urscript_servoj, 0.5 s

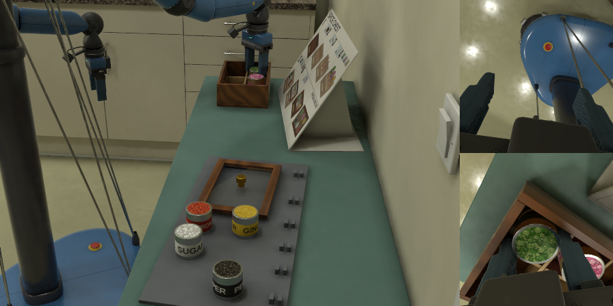R joints -21 44 43 0 -87 5, 632 -2 911, 0 0 -100, 28 -96 0, 51. L joints 0 -44 124 0 -81 0, 165 216 827, 0 0 -100, 0 -100 0, 94. Torso joints 762. Base. Camera -162 -1616 1542, 35 81 -46, 92 -40 1
servoj([-0.3683, 0.7614, 0.7555, 0.0043, -1.5165, 0.0866]) # right
rq_move(118) # right
servoj([0.0014, -0.7595, 2.1718, 0.0005, -1.4123, -0.0023]) # left
rq_move(0) # left
set_torso([0.762])
set_base([0.000, 0.000, 0.0000])

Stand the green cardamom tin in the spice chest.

servoj([-0.3681, 0.7594, 0.7591, 0.0054, -1.5175, 0.0860]) # right
rq_move(77) # right
servoj([0.0021, -0.7605, 2.1725, 0.0007, -1.4117, -0.0031]) # left
set_base([0.000, 0.000, -0.0001])
